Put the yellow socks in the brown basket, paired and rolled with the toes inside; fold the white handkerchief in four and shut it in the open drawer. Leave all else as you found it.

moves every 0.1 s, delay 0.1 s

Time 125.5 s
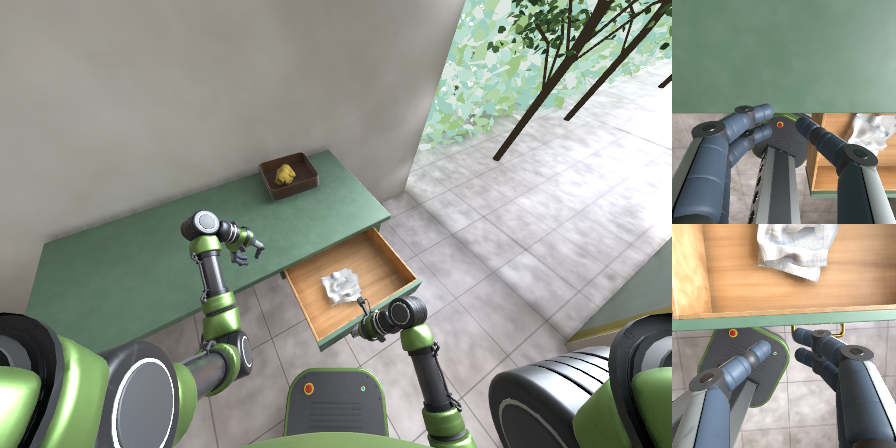C552 R523697304490595528589496545034t500472646i512524647m488524647e563652214 L424677352500600500591500541023t500521645i512481647m488481647e436653269 E500552

R494501539493530502500t500498500
R494501539493530503500
R494501539493530502500
R494501539493530502500
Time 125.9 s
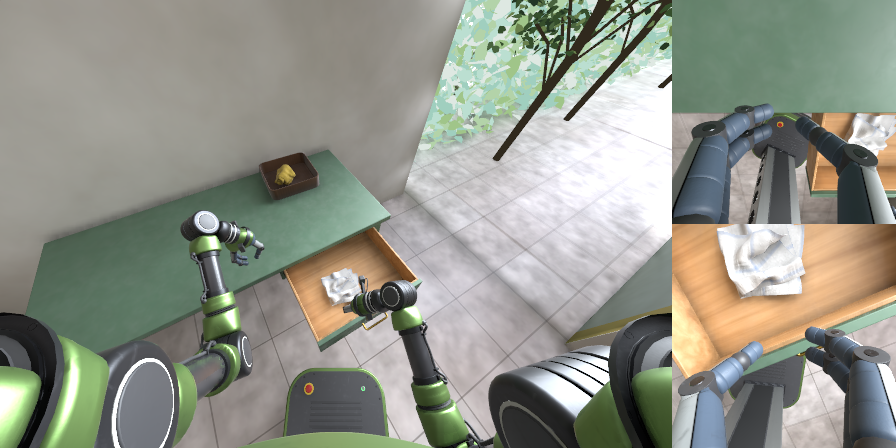C552 R521697318497598522599501512043t500469646i512530647m488530647e560655226 L424677352500600500591500541023t500521645i512481647m488481647e436653269 E500552

R493501539493530502500
R493501539493530503500
R494502540493530503500
R494506541493530503500
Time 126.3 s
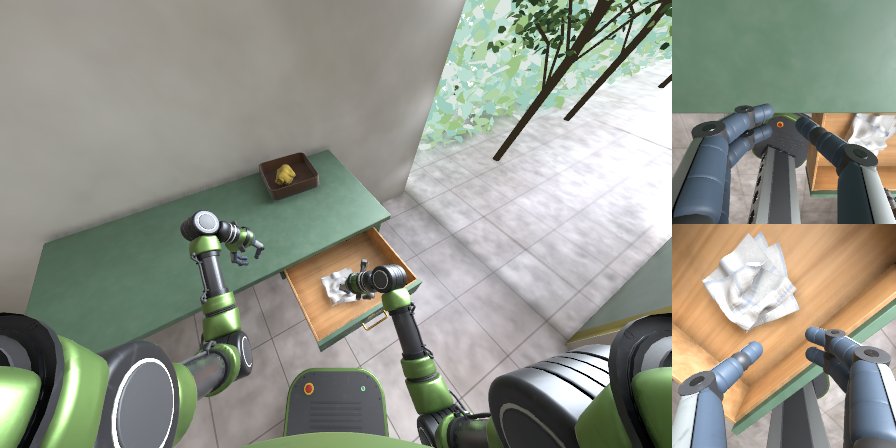C552 R519698331500599513597503476043t500469646i512530647m488530647e557657239 L424677352500600500591500541023t500521645i512481647m488481647e436653269 E500552

R494511541494530502500
R494522541494528502500
R494532540494526502500
R495543536495521502500
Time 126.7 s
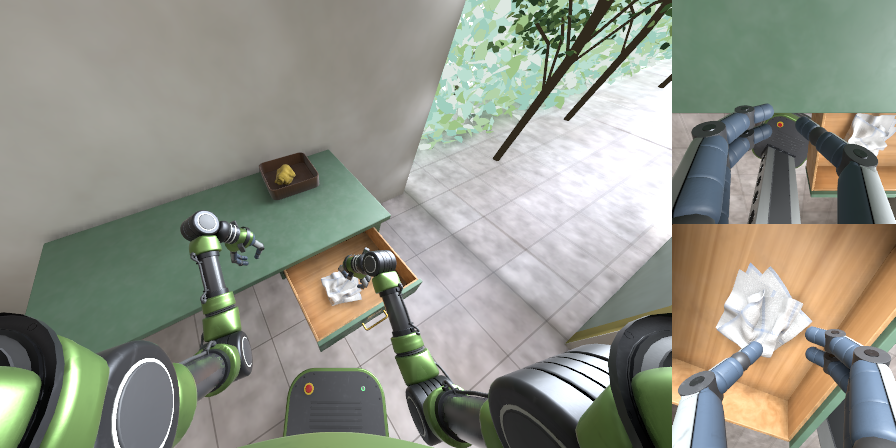C552 R517703345501600504583502445043t500469646i512530647m488530647e554656252 L424677352500600500591500541023t500521645i512481647m488481647e436653269 E500552

R496546530497517501500
R498535519
R499518509500505500500
hold
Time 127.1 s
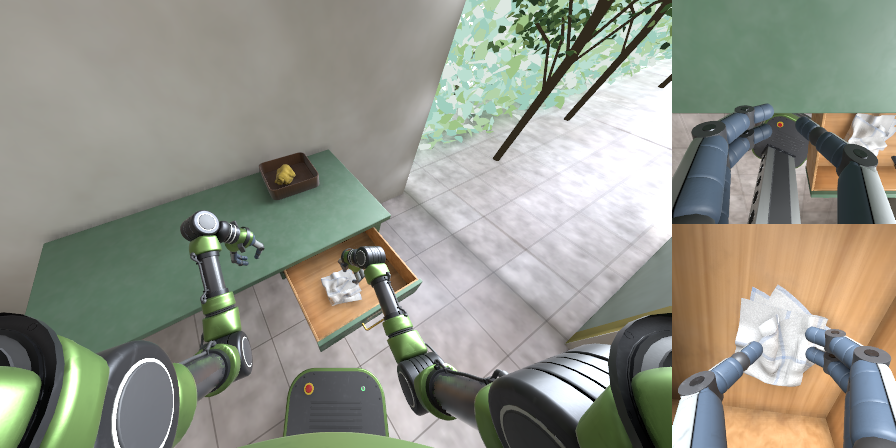C552 R516717354500600500572500430043t500469646i512530647m488530647e552655259 L424677352500600500591500541023t500521645i512481647m488481647e436653269 E500552

hold
hold
hold
R499508503500506500500t500505500i500495500m500494500
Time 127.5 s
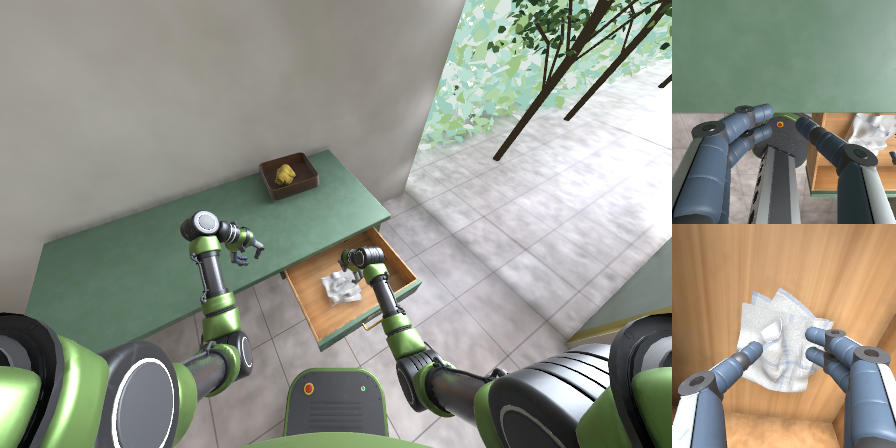C552 R516718355500600500571500430043t500469646i512530647m488530647e551655260 L424677352500600500591500541023t500521645i512481647m488481647e436653269 E500552

R497516506500511500500
R497523507500513500500t500505500i500495500
R498524506500511500500t500505500i500495500m500494500
R499522503500507500500t500505500i500495500m500494500
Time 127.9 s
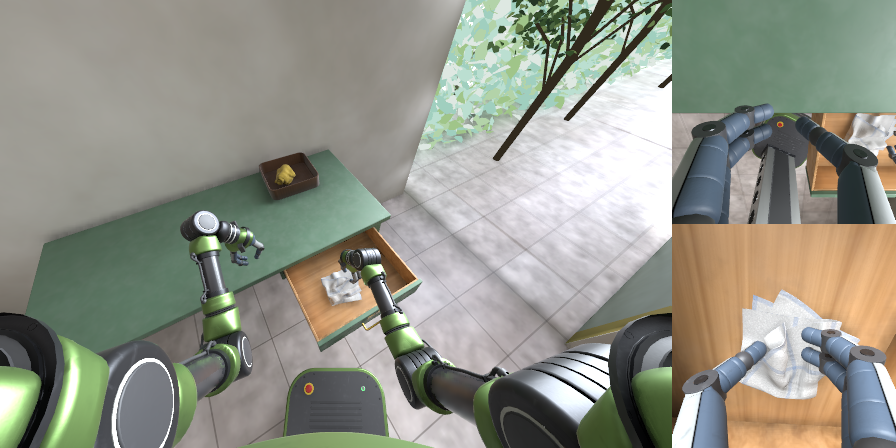C552 R515723357500600500563499422033t500474646i512525647m488524647e550655262 L424677352500600500591500541023t500521645i512481647m488481647e436653269 E500552

R500518501t500505500i500495500m500494500
R500513500t500505500i500495500m500494500
R501508499t500505500i500495500m500494500
R501504498t500505500i500495500m500494500
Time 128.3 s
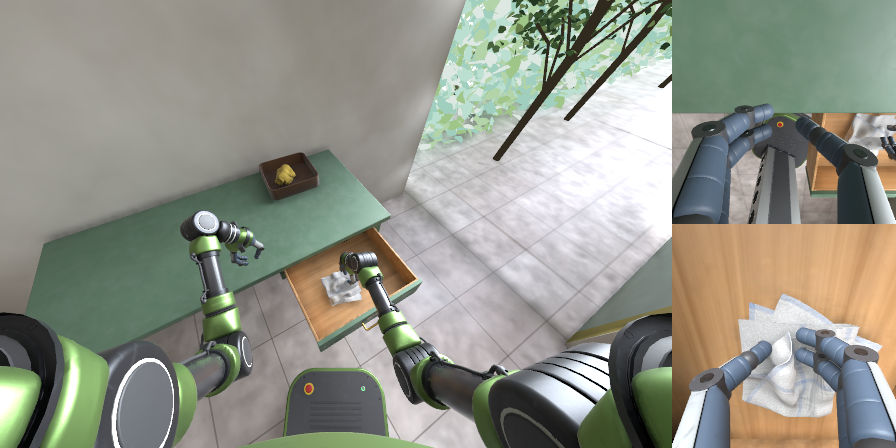C552 R515729358500600499559499420021t500480646i512519647m488517647e550654263 L424677352500600500591500541023t500521645i512481647m488481647e436653269 E500552

R502502497t500505500i500495500m500494500
Rt500505500i500495500m500494500
R503499497t500505500i500495500m500494500
R503499497t500505500i500494500m500494500
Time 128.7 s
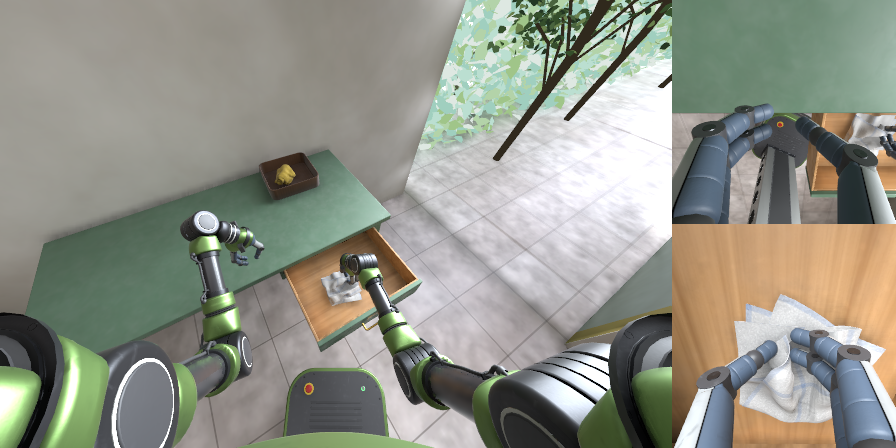C552 R515730357500600500559500420009t500486646i512514647m488511647e550655263 L424677352500600500591500541023t500521645i512481647m488481647e436653269 E500552

R503499496t500505500i500494500m500494500
Rt500505500i500494500m500494500
R502499497t500505500i500494500m500494500
Rt500505500i500494500
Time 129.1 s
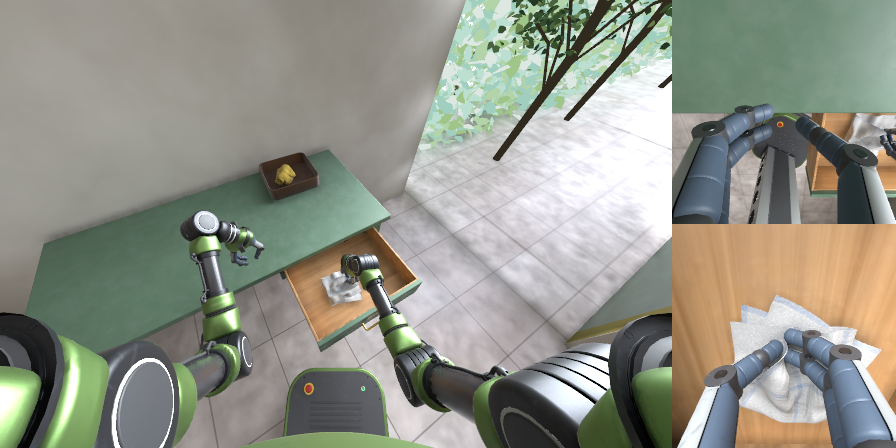C552 R516730356500600500559500420000t500492646i512507647m488504647e550655262 L424677352500600500591500541023t500521645i512481647m488481647e436653269 E500552

Rt500506500i500494500m500496499
R501497499t500506497i500496498m500493497
R501494499t500515492i500488494m500486493
Rt500524486i500482490m500479489
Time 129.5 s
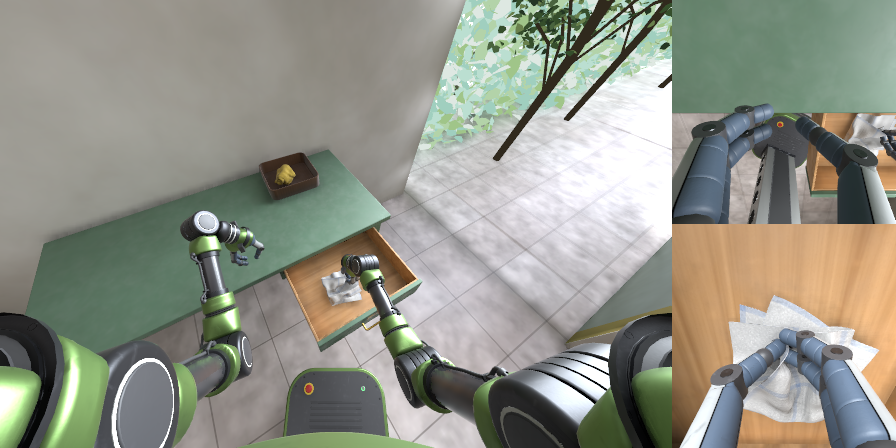C552 R516730356500600500559500420000t500493647i512503647m488504648e551655261 L424677352500600500591500541023t500521645i512481647m488481647e436653269 E500552

Rt500526484i500480489m500478487
Ri500482490m500478488
R500499499
Rt500523486
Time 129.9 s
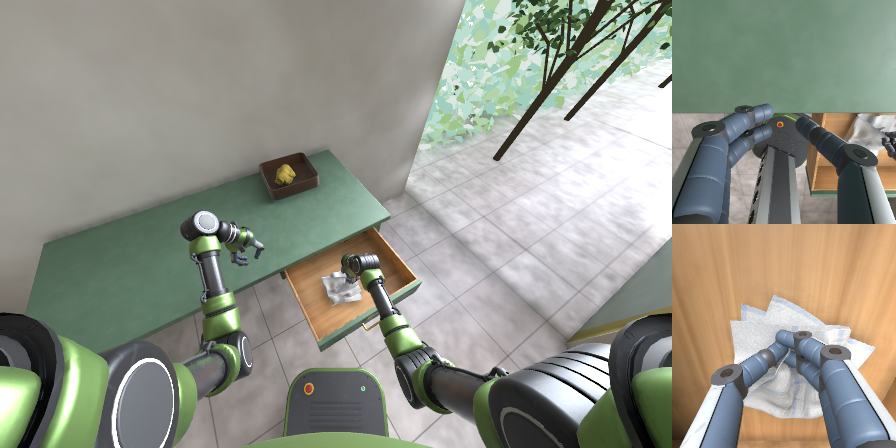C552 R516729356500600500559500420000t500496645i512500646m488502647e551655261 L424677352500600500591500541023t500521645i512481647m488481647e436653269 E500552

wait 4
R499498507
R497497516
R496498522
R495501523
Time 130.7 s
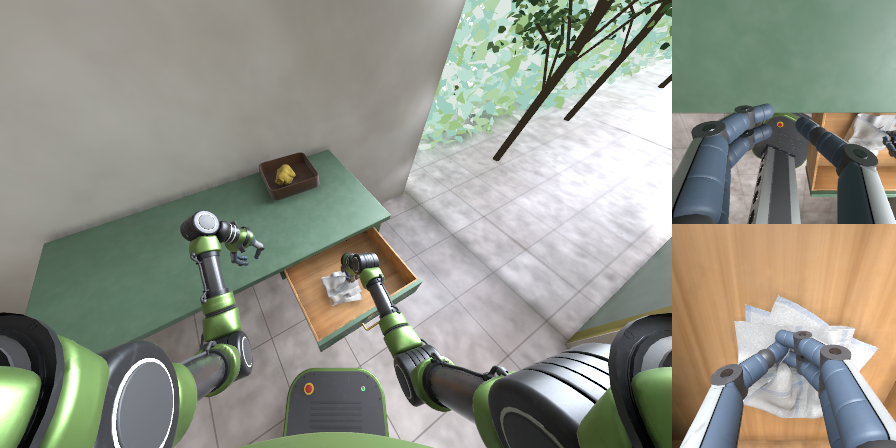C552 R515728359500600500559500420000t500496645i512500646m488502647e549654265 L424677352500600500591500541023t500521645i512481647m488481647e436653269 E500552

R496505522
R496507519
R497505513
hold
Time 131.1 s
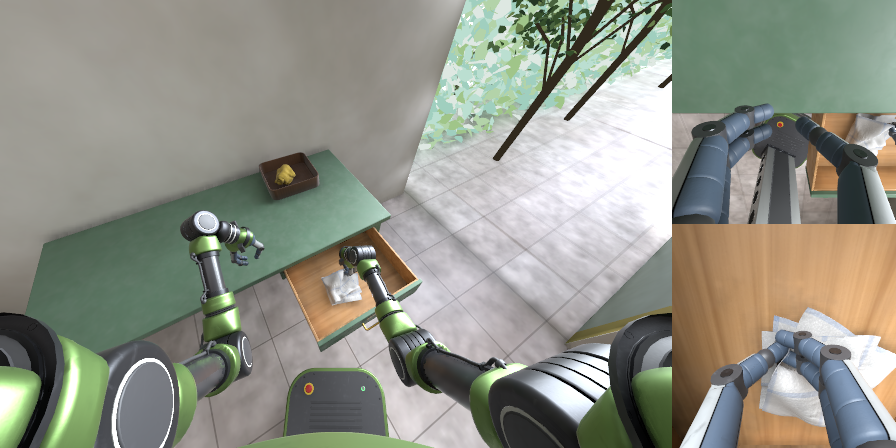C552 R514730366500600499559499420000t500496645i512500646m488502647e547652273 L424677352500600500591500541023t500521645i512481647m488481647e436653269 E500552

hold
hold
hold
hold
R499499502
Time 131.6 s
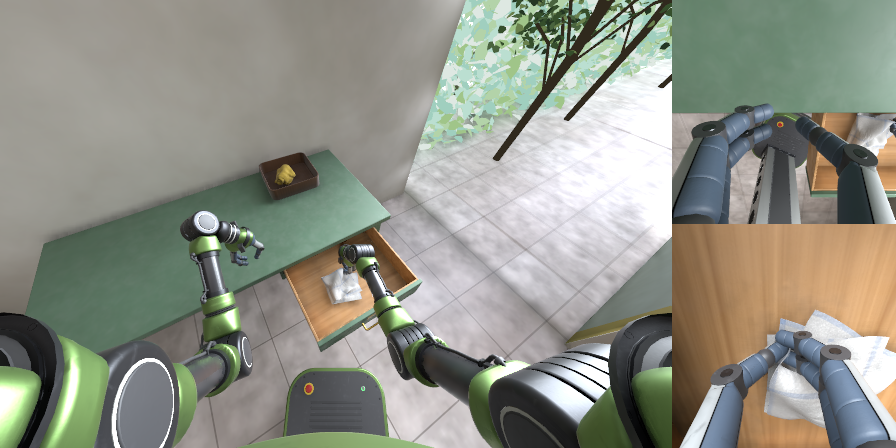C552 R513730368500600500559500420000t500496645i512500646m488502647e547651274 L424677352500600500591500541023t500521645i512481647m488481647e436653269 E500552

R498498504t500516490i500490494m500487492
R497491507t500494498i500511500m500509499
R497484506500499500500t500479500i500523501m500525500
R503476503500492500500t500472501i500528501m500532500
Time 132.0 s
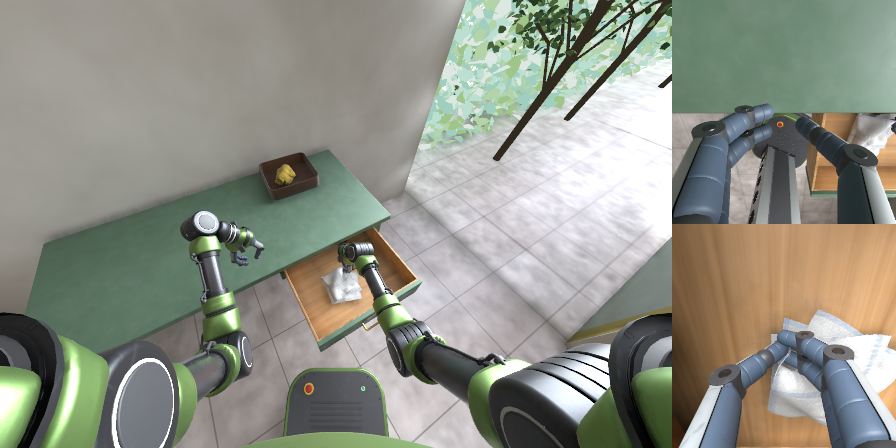C552 R512728369500600499560499420001t500491644i512508645m488509646e547651275 L424677352500600500591500541023t500521645i512481647m488481647e436653269 E500552

R511473499500484500500t500472502
R520474494500476500500i500517500m500515499
R523478492500473500500t500492500
R518486493500479501500t500498500m500502500
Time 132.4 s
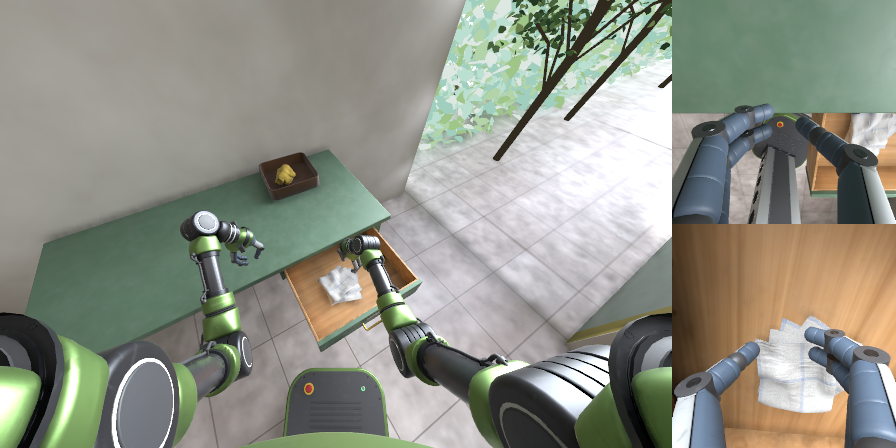C552 R517720368501600500576499435052t500464645i512532647m488534646e549652274 L424677352500600500591500541023t500521645i512481647m488481647e436653269 E500552

R510492497
R503497498500496500500
hold
hold
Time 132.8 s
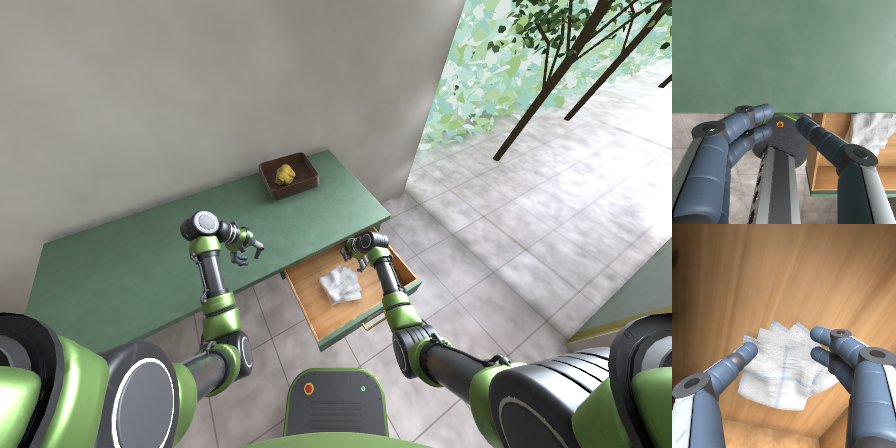C552 R520718368500600500582500443054t500464645i512535646m488535647e550652273 L424677352500600500591500541023t500521645i512481647m488481647e436653269 E500552

hold
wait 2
R502500499
hold
hold
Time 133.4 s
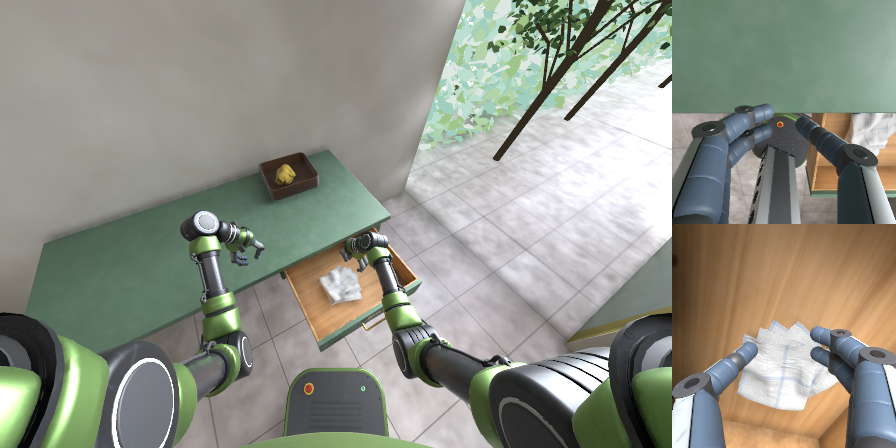C552 R520718368501600500582499443054t500464645i512535646m488535647e550652273 L424677352500600500591500541023t500521645i512481647m488481647e436653269 E500552

hold
R505503492500509500500t500504500i500496500m500496500
R509507484500519500500t500506499
R512511478500526500500t500503500i500497500m500497500
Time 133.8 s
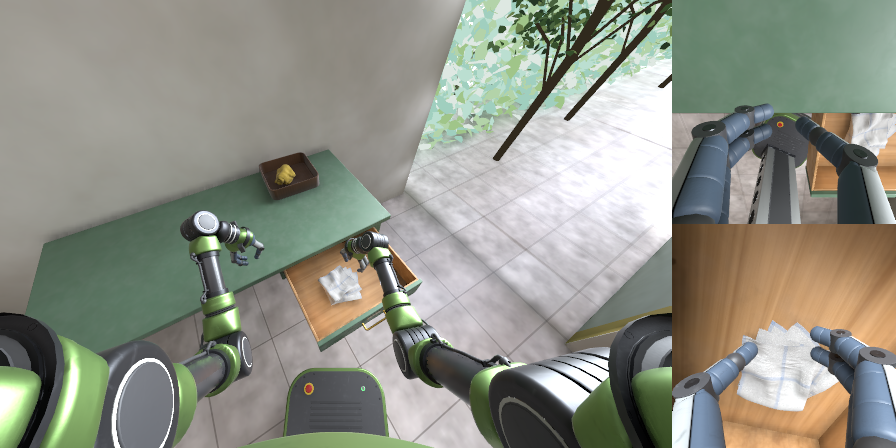C552 R521719366501600500579499439051t500466645i512533647m488533647e551653270 L424677352500600500591500541023t500521645i512481647m488481647e436653269 E500552

R512512476500528500500t500507499i500494499m500494499
R512513476500528499500t500514497i500489498m500488498
R512515477500527499500t500499500i500500501m500499500
R509520483500521499500t500495501i500503501m500503501
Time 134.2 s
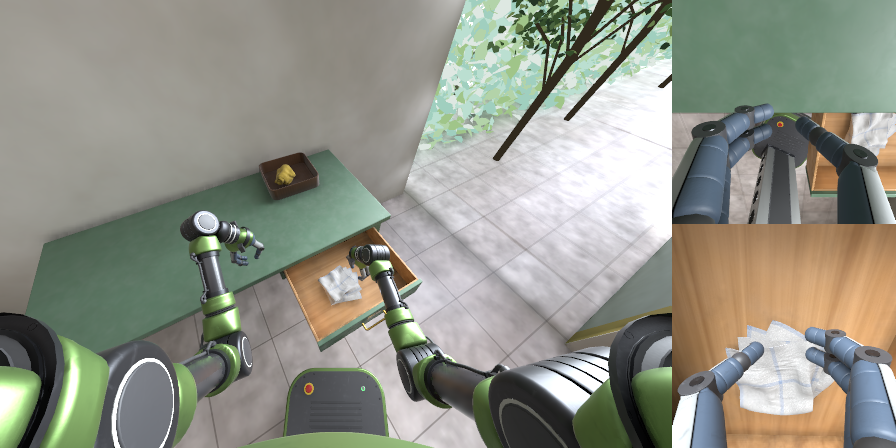C552 R525723359501600499556499417032t500476644i512525645m488525646e552655260 L424677352500600500591500541023t500521645i512481647m488481647e436653269 E500552

R506524488500514500500
R503523494
R502518497
R501510499i500501500
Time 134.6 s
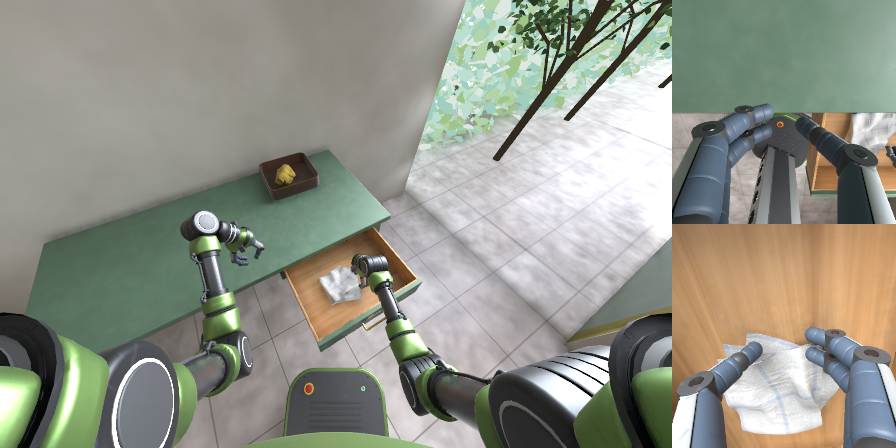C552 R527731355501600499542498409044t500469645i512530647m488530647e553656258 L424677352500600500591500541023t500521645i512481647m488481647e436653269 E500552

hold
hold
hold
Rt500491500i500508500m500510500
Rt500483500i500517500m500521500
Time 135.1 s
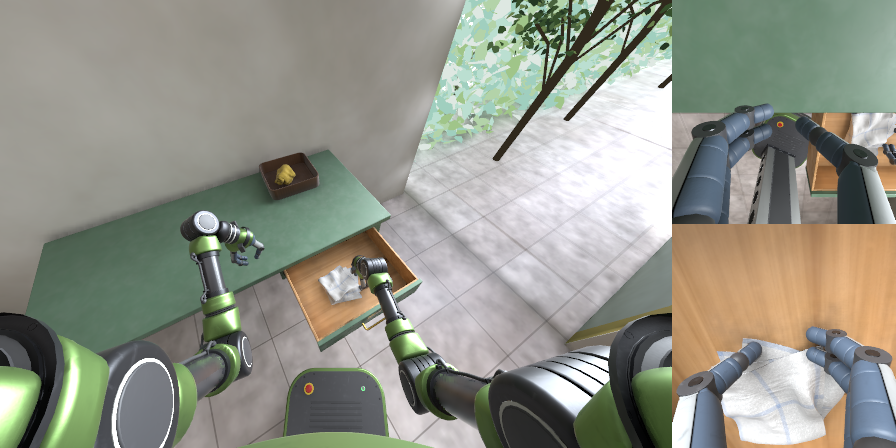C552 R527732355501600499542498409045t500468645i512531647m488531646e553656259 L424677352500600500591500541023t500521645i512481647m488481647e436653269 E500552

Rt500481500i500519500m500527499
Rt500482500m500525499
Rt500487499m500518497
Rt500491499m500503499
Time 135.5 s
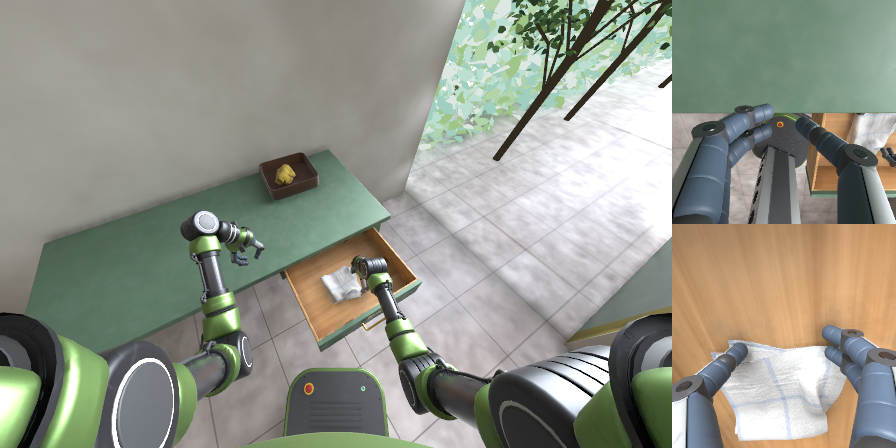C552 R527732355501600499542499409087t500449645i512549647m488557646e553656258 L424677352500600500591500541023t500521645i512481647m488481647e436653269 E500552

Rt500498500i500500499m500498501
Rt500508501i500496500m500491502
Rt500516501i500491500m500488502
Rt500520500i500488500m500486501
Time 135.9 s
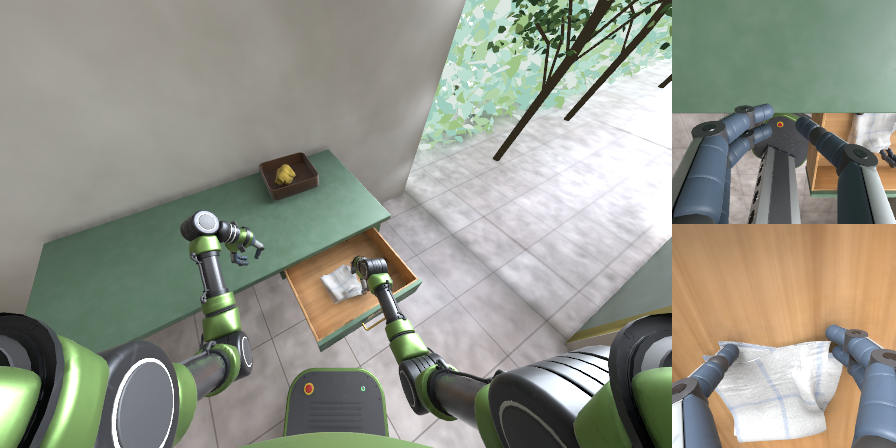C552 R527732355501600499542499409087t500447645i512548646m488555646e553656258 L424677352500600500591500541023t500521645i512481647m488481647e436653269 E500552

hold
Ri500492500m500492500
Rt500506499i500494499m500493499
Ri500495500
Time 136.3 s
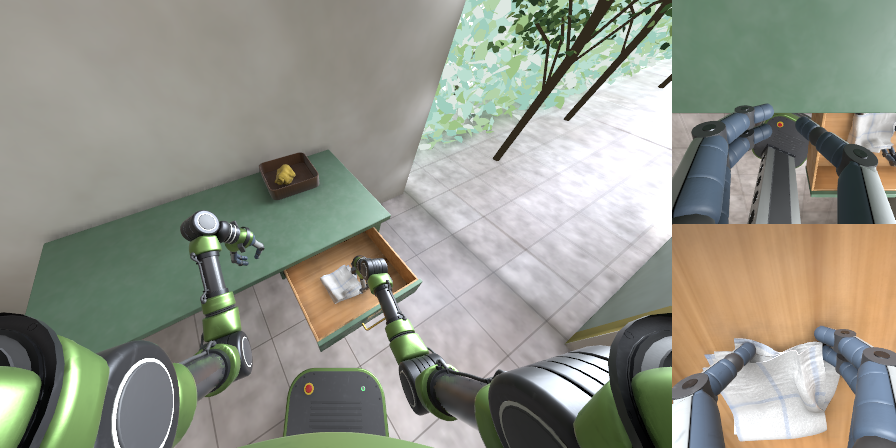C552 R527732355501600499542499409060t500463645i512537646m488543647e553656258 L424677352500600500591500541023t500521645i512481647m488481647e436653269 E500552

Rt500503500
Ri500498500m500498500
Ri500498500
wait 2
R501496499
R502490500t500499500i500502500m500501500
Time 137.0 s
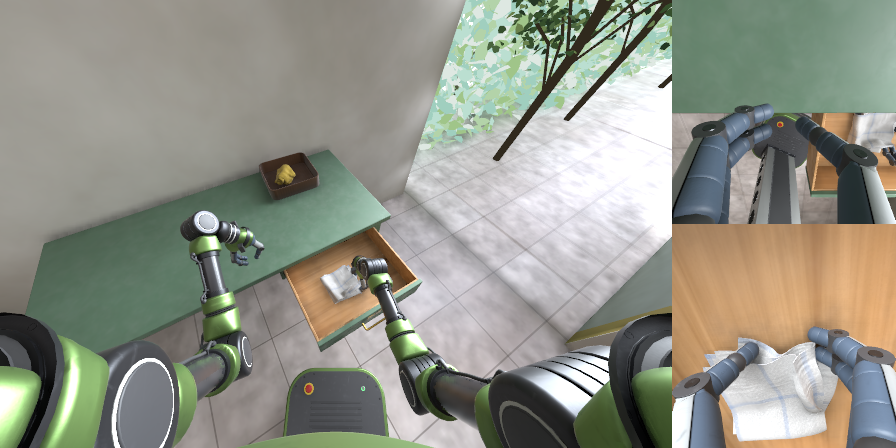C552 R527732355501600499542499409052t500465645i512532646m488538646e553656258 L424677352500600500591500541023t500521645i512481647m488481647e436653269 E500552

R503480501t500493501i500508501m500504501
R504472502t500490500i500511500m500506500
R504466501t500491500i500510500m500505500
R504464502
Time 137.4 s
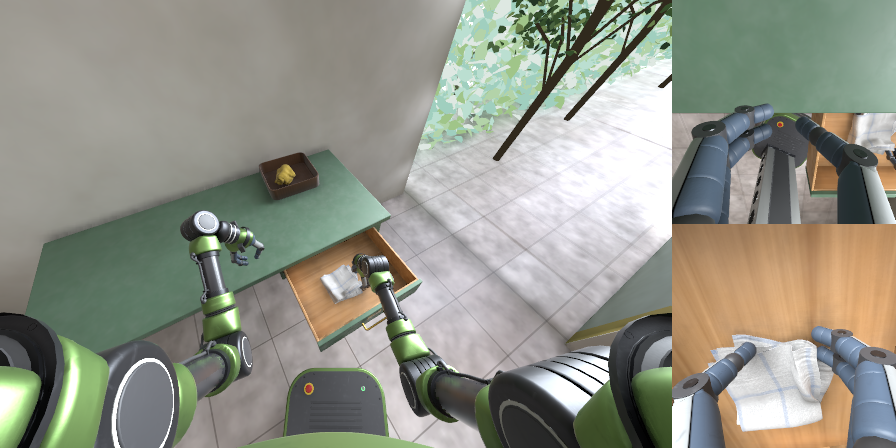C552 R528726356501600499542499409065t500459645i512540647m488542647e553656257 L424677352500600500591500541023t500521645i512481647m488481647e436653269 E500552

R503473501
R502485500
hold
hold
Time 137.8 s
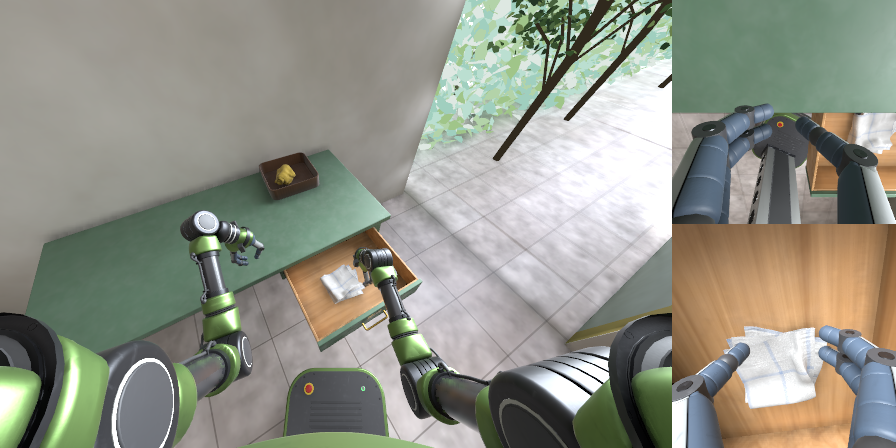C552 R528718356501600499542499409071t500456645i512544646m488543646e553656256 L424677352500600500591500541023t500521645i512481647m488481647e436653269 E500552

hold
R499513500501499497500t500501500i500499500m500499500
R497526501502499495500
R497535501502499495500
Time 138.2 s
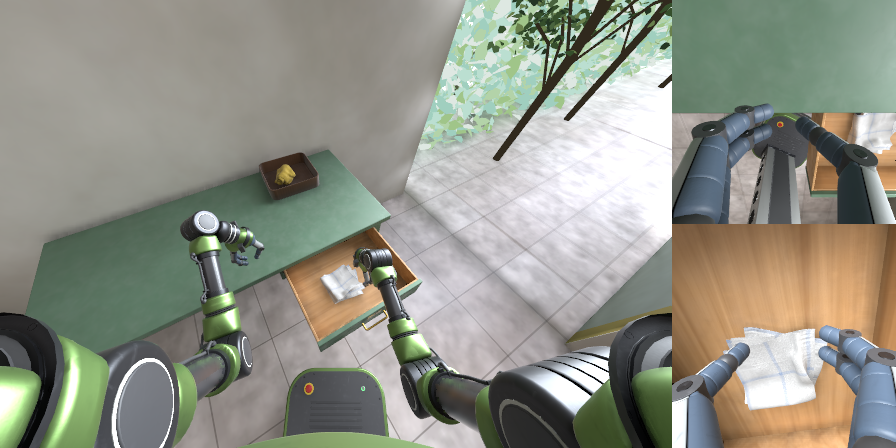C552 R528721356503600499542498409070t500456645i512543646m488543646e553656257 L424677352500600500591500541023t500521645i512481647m488481647e436653269 E500552

R498533501
R499526500501499498500
R500518499
R500510499
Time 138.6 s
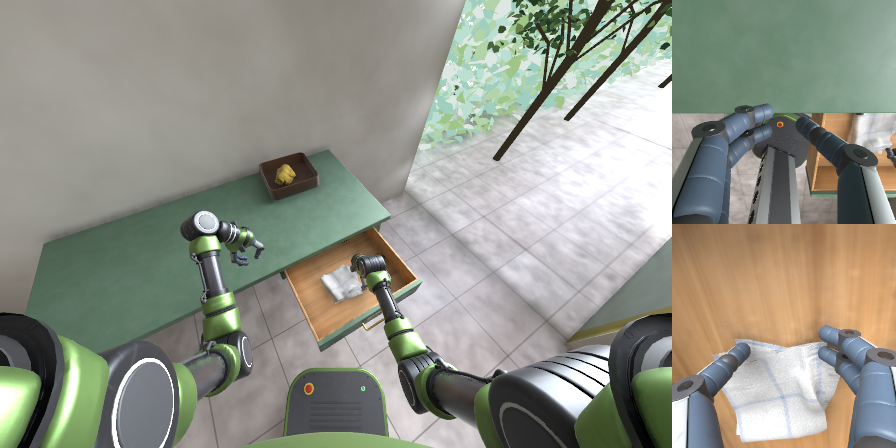C552 R528731357507600500543497410069t500456645i512543646m488543646e552655259 L424677352500600500591500541023t500521645i512481647m488481647e436653269 E500552

R501504499
hold
hold
hold
Rt500498500i500501500m500501500
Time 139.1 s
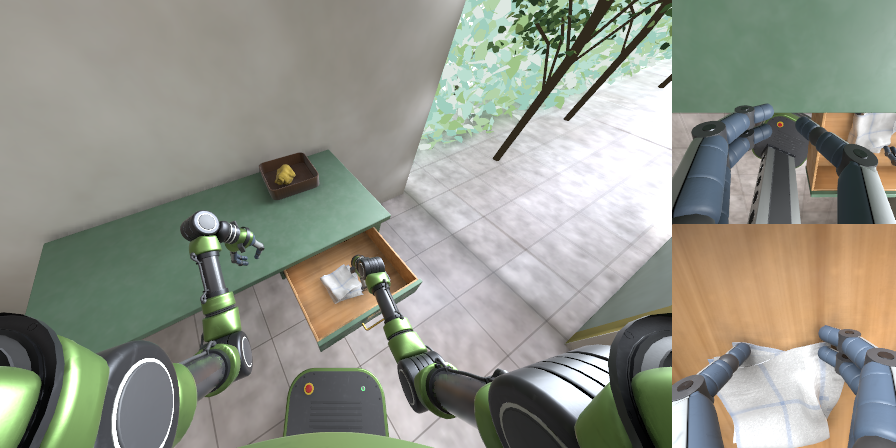C552 R528732357507600501543498410069t500456645i512543646m488543646e552655259 L424677352500600500591500541023t500521645i512481647m488481647e436653269 E500552

Rt500489500i500509500m500511500
Rt500485500i500511500m500514500
Rt500485500m500515500
Rt500490500m500507500
Rm500500499
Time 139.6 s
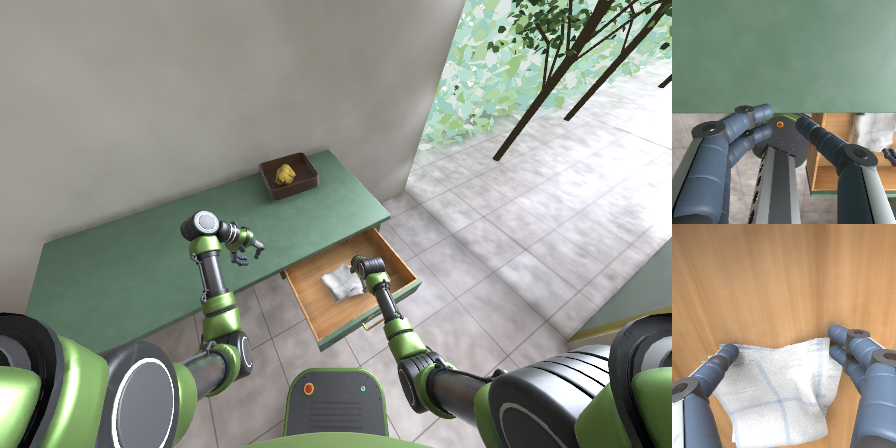C552 R528732357507600501543498410097t500441645i512553647m488557647e552655259 L424677352500600500591500541023t500521645i512481647m488481647e436653269 E500552

Rt500501500i500498500m500498500
Rt500511501i500492501m500493501
Rt500520500i500486500m500488501
Rt500522500i500485500m500486501
Rt500515499
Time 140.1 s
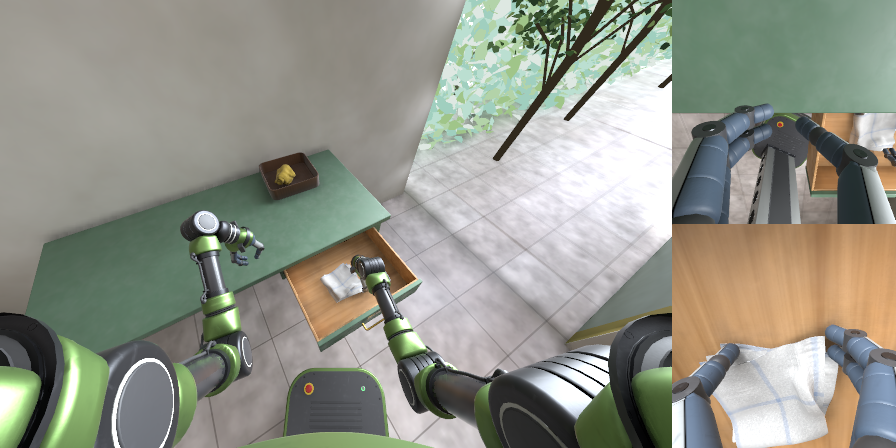C552 R528732357507600501543498410077t500452646i512544647m488549647e552655259 L424677352500600500591500541023t500521645i512481647m488481647e436653269 E500552

Rt500510499i500491499m500491499
Rt500506499i500493499m500492499
Rt500503500
Rt500502500i500496500
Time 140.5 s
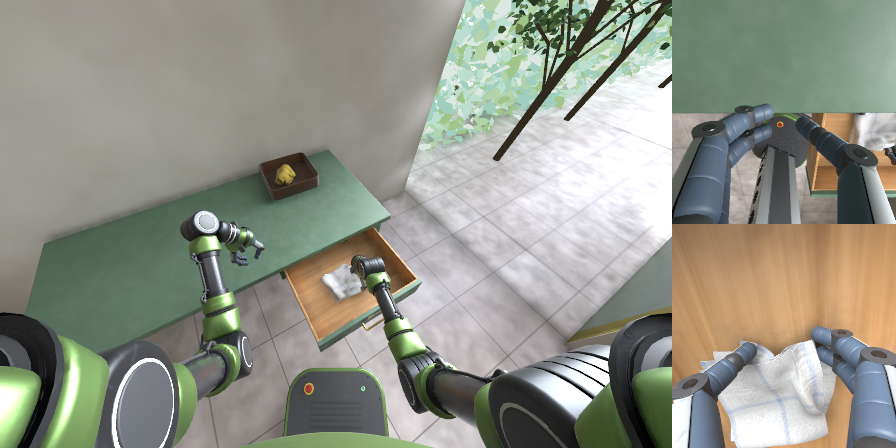C552 R528732357507600501543498410054t500464645i512533646m488538647e552655259 L424677352500600500591500541023t500521645i512481647m488481647e436653269 E500552

Rm500497500
hold
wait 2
R502495498
R503490498
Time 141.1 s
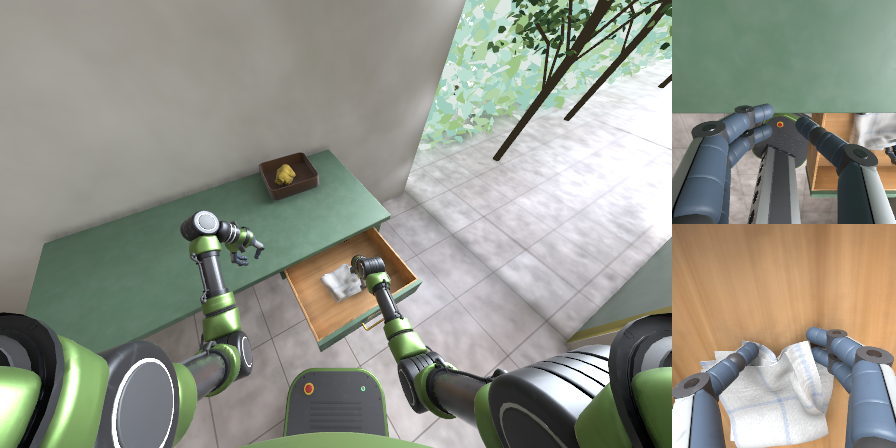C552 R528732357507600501543498410050t500465645i512530646m488534647e552655259 L424677352500600500591500541023t500521645i512481647m488481647e436653269 E500552

R503481499
R502474500
R501467501t500497501i500506501m500503500
R501464502t500488501i500515501m500511500
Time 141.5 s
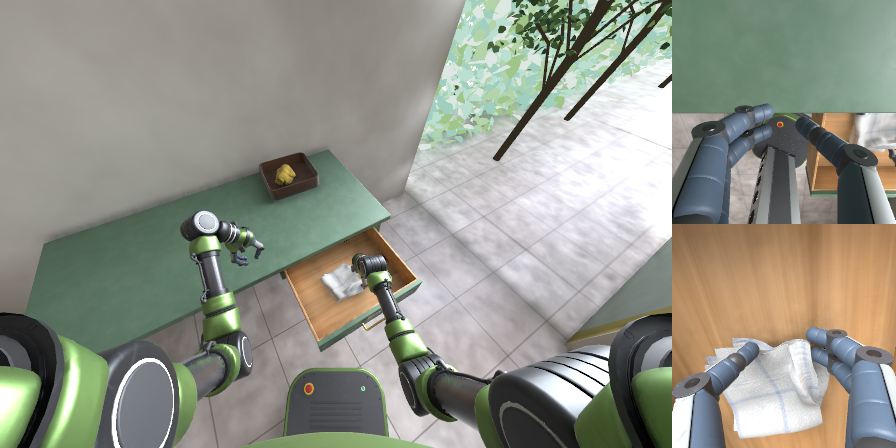C552 R529726357507600501543498410050t500466645i512530646m488534647e553656257 L424677352500600500591500541023t500521645i512481647m488481647e436653269 E500552

R500473502t500480500i500522500m500519500
R500485501t500483500i500518500m500517500
hold
hold
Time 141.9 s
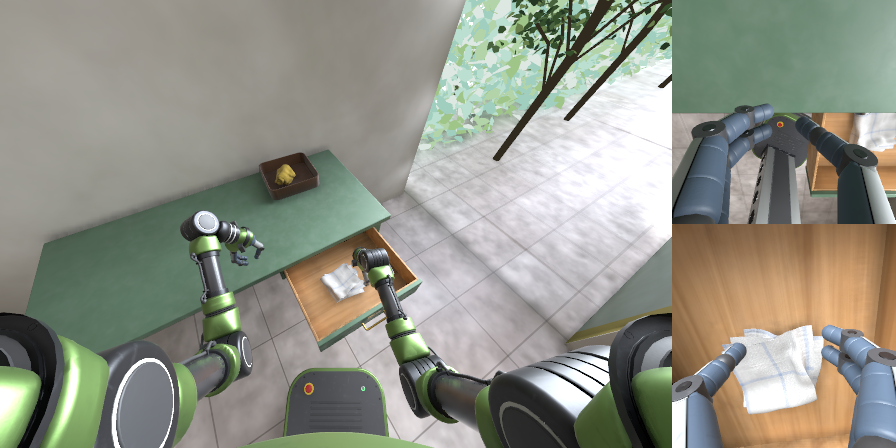C552 R529718357507600501543498410087t500447646i512551647m488551647e553656257 L424677352500600500591500541023t500521645i512481647m488481647e436653269 E500552

hold
hold
R504502502499489500500
R508505506498478500500
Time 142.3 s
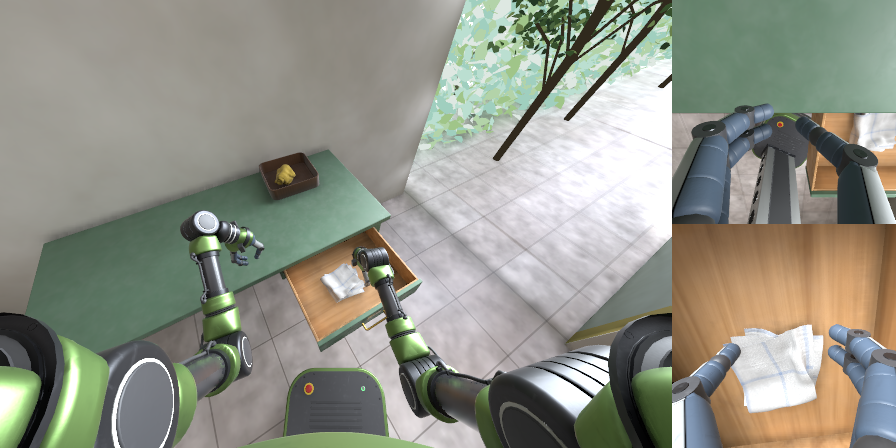C552 R529718357507600501546497411091t500445646i512553647m488554647e553656257 L424677352500600500591500541023t500521645i512481647m488481647e436653269 E500552

R511507509497469500500
R512507510496466500500
R512507511496465500500
R512508510496465500500
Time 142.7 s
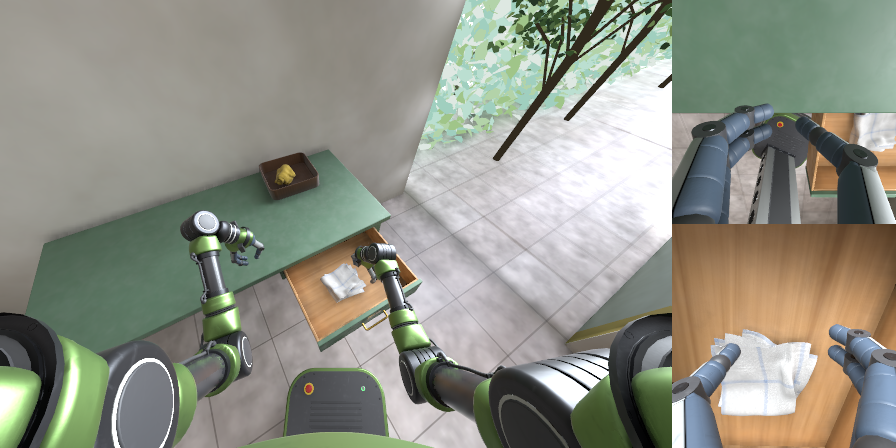C552 R532721361508600499575494434091t500445646i512553647m488554647e553654265 L424677352500600500591500541023t500521645i512481647m488481647e436653269 E500552

R511509510497465500500
R511511510497466500500
R509518507498473500500
R506523505498483500500
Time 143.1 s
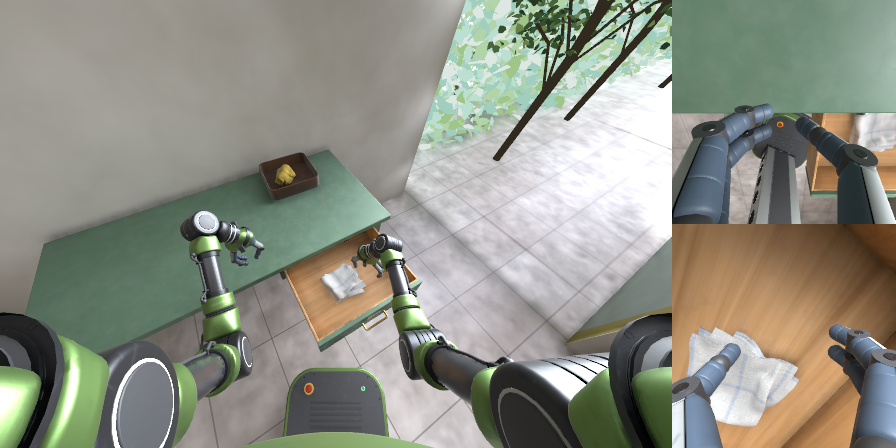C552 R536725364508600498594492468091t500445646i512553647m488554647e554651275 L424677352500600500591500541023t500521645i512481647m488481647e436653269 E500552

R503522501499491500500
R501515501
R499508502
R498503504
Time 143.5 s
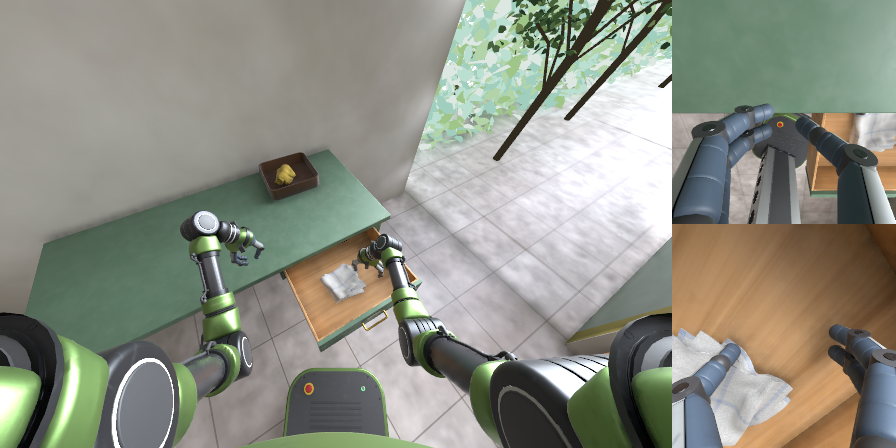C552 R537731365508600498597491475091t500445646i512553647m488554647e554650279 L424677352500600500591500541023t500521645i512481647m488481647e436653269 E500552

R496501508
R495500511
R495500512
R496498511
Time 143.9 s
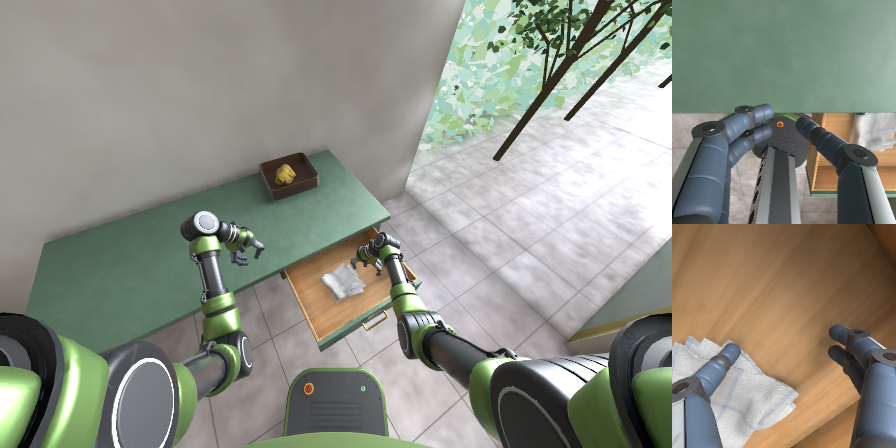C552 R535731368508600498597491475091t500445646i512553647m488554647e553648283 L424677352500600500591500541023t500521645i512481647m488481647e436653269 E500552

R498492507t500499500
R500483504
R502469502
R504461501
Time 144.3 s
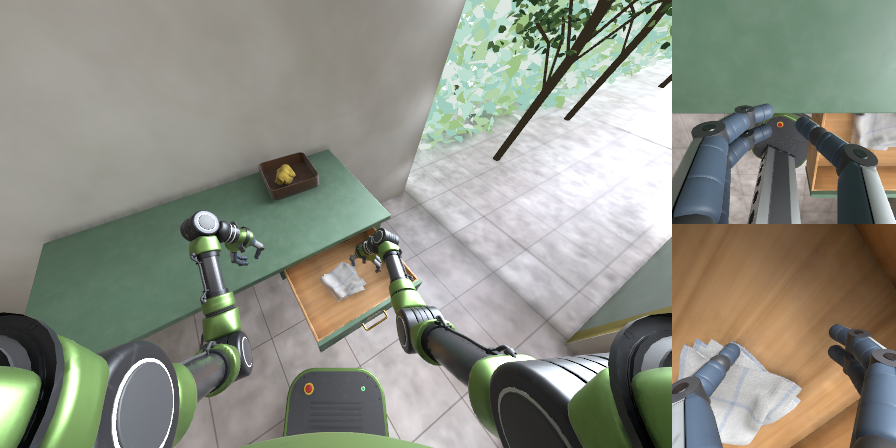C552 R535727370508600498597491475091t500445646i512553647m488554647e553648283 L424677352500600500591500541023t500521645i512481647m488481647e436653269 E500552

R503469500
R502483500
hold
R501498500
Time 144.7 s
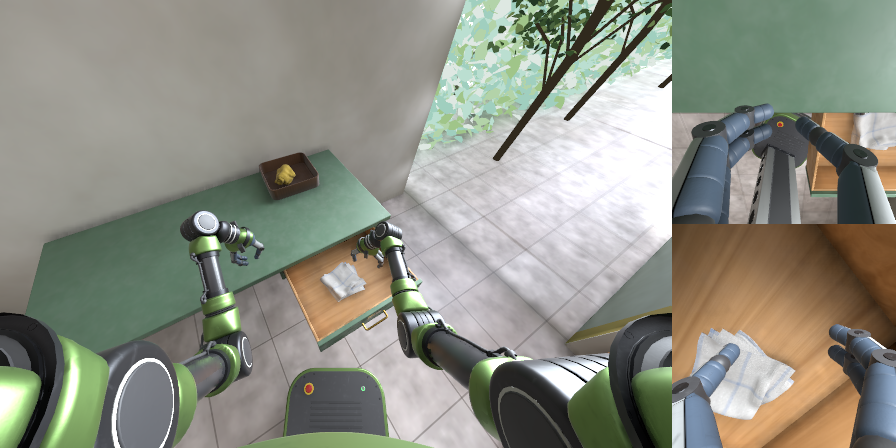C552 R535719371508600498597491475091t500445646i512553647m488554647e553648282 L424677352500600500591500541023t500521645i512481647m488481647e436653269 E500552

hold
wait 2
R486503498500507500500
R473507498500514500500
R462511497500519500500
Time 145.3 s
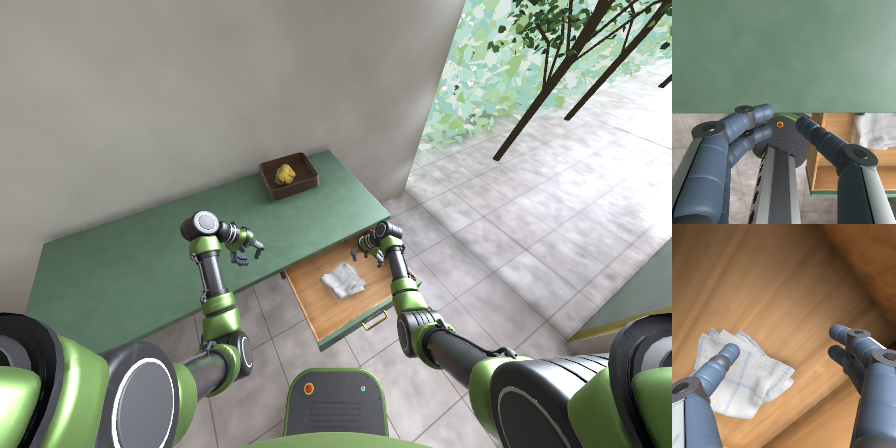C552 R533719371508600497595491472092t500445646i512553647m488554647e552648282 L424677352500600500591500541023t500521645i512481647m488481647e436653269 E500552

R462513497500519500500
R471519497500515500500
R483525498501509500500
R493524498
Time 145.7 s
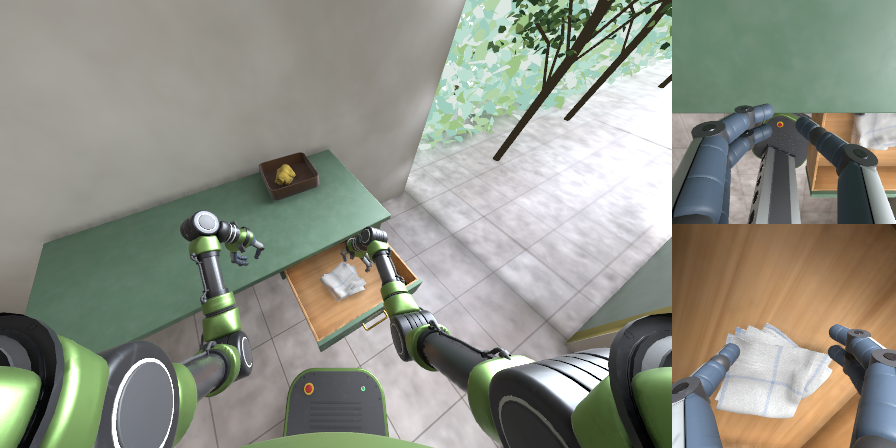C552 R522725370508600495588491453092t500445646i512553647m488554647e549648282 L424677352500600500591500541023t500521645i512481647m488481647e436653269 E500552

R498519499
R501511499
R502505500
R505501502
